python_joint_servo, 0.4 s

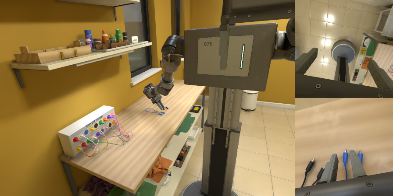R joints -30 18 98 46 54 -111 103, -268 -524 58, -2 54 -84, 100 5 0, 27. L joints 138 -1 -133 65 -78 61 143, 574 128 642, 0 0 -100, 0 -100 0, 110. Torso joints 931. Base. Camera 942 118 717, -78 -51 -38, -52 85 -8
right.servo_j([-0.532, 0.321, 1.717, 0.810, 0.937, -1.942, 1.804])
right.gripper.move(0.027)
left.servo_j([2.416, -0.011, -2.322, 1.140, -1.356, 1.058, 2.495])
left.gripper.move(0.110)
torso.move(0.931)
base.move(0.000, 0.000, 0.000)

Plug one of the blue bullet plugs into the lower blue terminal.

right.servo_j([-0.514, 0.401, 1.882, 0.631, 0.905, -1.834, 1.891])
left.servo_j([2.416, -0.011, -2.321, 1.141, -1.356, 1.057, 2.496])
